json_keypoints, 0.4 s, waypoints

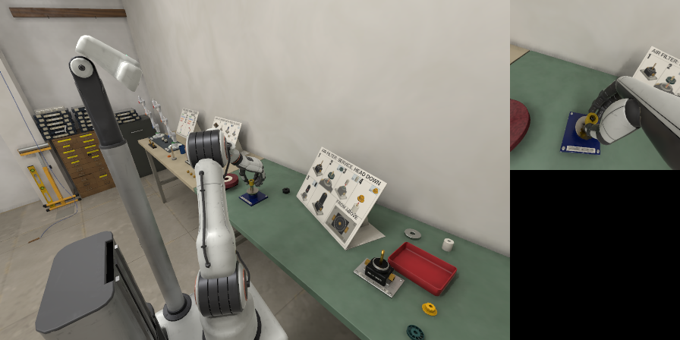R 464 572 115, 5 25 -97, 99 -14 1, 22, tips 22 44 177, 30 88 179, 6 85 176, -18 81 173, -40 84 155. Base. Camera -22 -403 715, 42 79 -44, 86 -51 -10
{"arm": {"points": [458.6, 542.1, 230.8, 443.7, 574.5, 114.3, 485.1, 568.5, 114.9], "thumb": [22.0, 43.5, 176.7], "index": [30.2, 88.5, 178.7], "middle": [5.6, 84.9, 176.3], "ring": [-18.2, 81.4, 172.8], "little": [-39.6, 83.9, 155.3]}, "base": [0.0, 0.0, 0.000]}

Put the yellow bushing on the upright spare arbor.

{"arm": {"points": [457.9, 542.0, 225.6, 450.3, 573.1, 109.2, 476.8, 569.3, 109.6], "thumb": [24.0, 58.6, 171.7], "index": [29.2, 73.5, 173.7], "middle": [5.7, 83.1, 175.7]}, "base": [-0.1, 0.1, 0.000]}
